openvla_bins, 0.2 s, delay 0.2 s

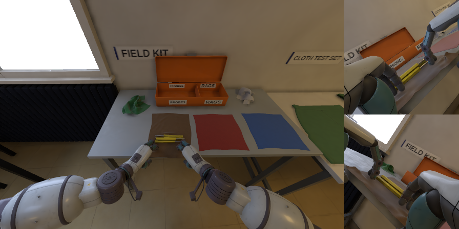R 59 217 663, -23 26 94, -37 -92 17, 55, tips 21 20 153, 30 96 155, 6 95 154. L -107 215 664, 23 26 94, -36 92 -17, 54, tips 21 -21 153, 30 -95 155, 6 -96 155. Base. Head 0 45. Camera 1447, 0 -71 -71

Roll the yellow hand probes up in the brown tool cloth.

128 129 129 128 128 128 118 128 128 128 128 128 128 128 128 128 128 129 129 128 128 128 117 128 128 128 128 128 128 128 128 128 128 128 128 128 128
